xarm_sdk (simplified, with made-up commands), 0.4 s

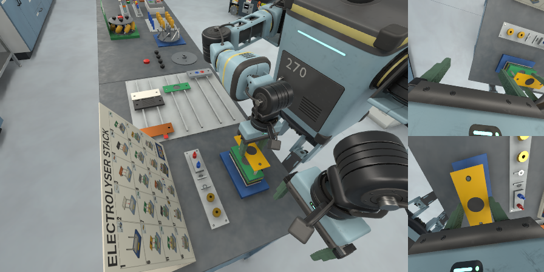R 384 105 135, 0 1 -100, 99 -15 0, 55. L 474 336 226, 0 0 -100, -13 -99 0, 110. Base. Camera 713 333 619, -35 -54 -76, -88 48 6
right.set_servo_cartesian([384.0, 104.7, 134.6, 180.0, -0.4, 81.4])
right.set_gripper_position(426)
left.set_servo_cartesian([474.4, 335.7, 226.5, -179.8, 0.0, -7.5])
left.set_gripper_position(850)
base.move(0.0, 0.0, 0.0)

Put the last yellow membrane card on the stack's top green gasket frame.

right.set_servo_cartesian([383.2, 103.8, 104.7, 180.0, -0.4, 81.4])
right.set_gripper_position(404)
left.set_servo_cartesian([474.4, 335.7, 226.6, -179.8, 0.0, -7.5])
base.move(0.0, -0.2, 0.0)
